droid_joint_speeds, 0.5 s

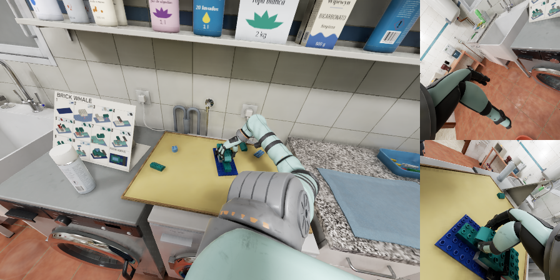R joints -29 48 53 88 127 -108 -33, 178 -617 918, 0 4 -100, 87 49 2, 27, tips 13 19 104, 20 58 106, 6 58 105. L joints 76 54 -53 106 90 -105 96, 541 148 1095, 0 0 -100, -100 0 0, 81, tips 13 10 103, 18 -89 104, 3 -90 105. Torso joints 290. Base. Head -66 36. Camera 69 -82 1431, 28 -74 -61, -91 -41 7

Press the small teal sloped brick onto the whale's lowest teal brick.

[0.06, -0.04, -0.04, -0.08, -0.07, 0.02, -0.09, 0.85, 0.000, 0.000, 0.000, 0.000, 0.000, 0.000, 0.000, 0.000, 0.000, 0.00, 0.00, 0.00, 0.00, 0.00, 0.00, 0.00, 0.00, 0.000, 0.000, 0.000, 0.000, 0.000, 0.000, 0.000, 0.000, 0.000, 0.000, 0.000, 0.000, 0.000, 0.00, 0.00]
